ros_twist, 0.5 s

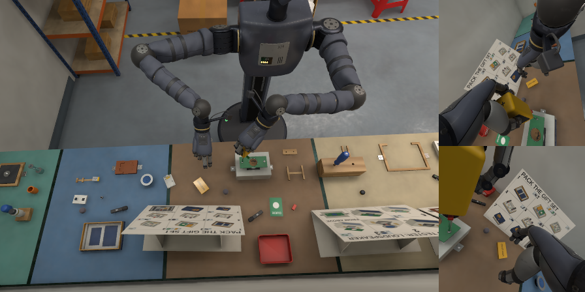R 516 -302 978, 1 -4 -100, 100 0 1, 70, tips 15 4 125, 24 89 126, 6 90 125, -10 40 67, -21 39 59. L 518 -150 1065, -2 -3 -100, -64 77 -1, 36, tips 14 -20 124, 24 -71 126, 6 -71 125, -10 -43 56, -22 -42 51. Base. Camera 936 -242 1961, -43 -1 -91, 4 100 -3

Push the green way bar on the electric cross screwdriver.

right_twist: {linear: {x: 0.000, y: 0.000, z: 0.000}, angular: {x: 0.00, y: 0.00, z: 0.00}}
right_gripper: {position: 0.070}
right_thumb: {thumb_x: 0.000, thumb_y: 0.000, thumb_z: 0.000}
right_index: {index_x: 0.000, index_y: 0.000, index_z: 0.000}
right_middle: {middle_x: 0.000, middle_y: 0.000, middle_z: 0.000}
right_ring: {ring_x: 0.000, ring_y: 0.000, ring_z: 0.000}
right_little: {little_x: 0.000, little_y: 0.000, little_z: 0.000}
left_twist: {linear: {x: 0.000, y: 0.001, z: -0.028}, angular: {x: 0.00, y: 0.01, z: 0.02}}
left_gripper: {position: 0.021}
left_thumb: {thumb_x: 0.000, thumb_y: 0.000, thumb_z: 0.000}
left_index: {index_x: 0.000, index_y: 0.000, index_z: 0.000}
left_middle: {middle_x: 0.000, middle_y: 0.000, middle_z: 0.000}
left_ring: {ring_x: 0.000, ring_y: 0.000, ring_z: 0.000}
left_little: {little_x: 0.000, little_y: 0.000, little_z: 0.000}
cmd_vel: {linear: {x: 0.000, y: 0.000}, angular: {z: 0.000}}
